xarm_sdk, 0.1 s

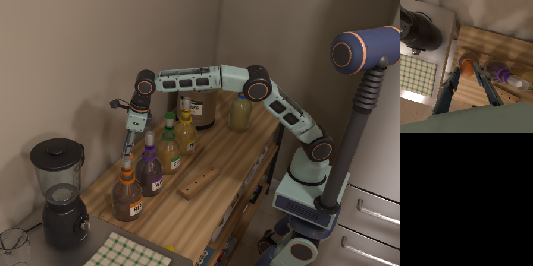R 600 370 322, 18 12 -98, 54 -84 -1, 40. Base. Camera -101 1319 1219, 34 -75 -56, -88 -47 9
arm.set_servo_cartesian([600.4, 370.2, 321.8, -179.6, -12.7, 32.8])
arm.set_gripper_position(247)
base.move(0.0, 0.0, 0.0)

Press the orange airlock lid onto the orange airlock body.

arm.set_servo_cartesian([600.0, 369.7, 320.3, -179.7, -11.9, 32.8])
arm.set_gripper_position(200)
